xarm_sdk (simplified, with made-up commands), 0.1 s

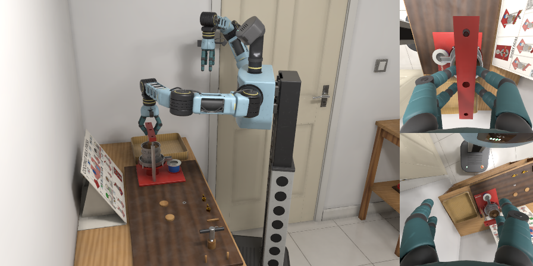R 281 -131 526, 0 0 -100, 0 100 0, 112, tips 19 -66 131, 19 66 131, -19 66 131, -19 -66 131. L 526 96 255, 1 1 -100, 94 34 1, 25, tips 19 20 130, 19 -21 131, -19 -21 131, -19 21 131. Base. Camera 87 1698 967, 11 -91 -40, -99 -13 1
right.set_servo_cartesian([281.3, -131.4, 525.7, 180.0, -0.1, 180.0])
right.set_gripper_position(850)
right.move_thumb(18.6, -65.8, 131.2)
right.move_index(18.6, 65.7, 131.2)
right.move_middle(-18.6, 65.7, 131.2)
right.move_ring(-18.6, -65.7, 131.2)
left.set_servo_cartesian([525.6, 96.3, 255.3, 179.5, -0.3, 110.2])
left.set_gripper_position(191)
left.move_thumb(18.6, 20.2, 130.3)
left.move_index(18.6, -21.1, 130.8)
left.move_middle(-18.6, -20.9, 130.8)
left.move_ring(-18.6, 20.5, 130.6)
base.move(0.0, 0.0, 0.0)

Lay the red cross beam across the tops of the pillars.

right.set_servo_cartesian([280.9, -131.4, 525.8, 180.0, -0.1, 180.0])
left.set_servo_cartesian([525.0, 95.4, 250.7, 179.5, -0.3, 110.2])
left.set_gripper_position(78)
left.move_thumb(18.6, -3.3, 119.8)
left.move_index(18.6, 16.5, 109.5)
left.move_middle(-18.6, 16.7, 109.3)
left.move_ring(-18.6, -15.8, 110.2)
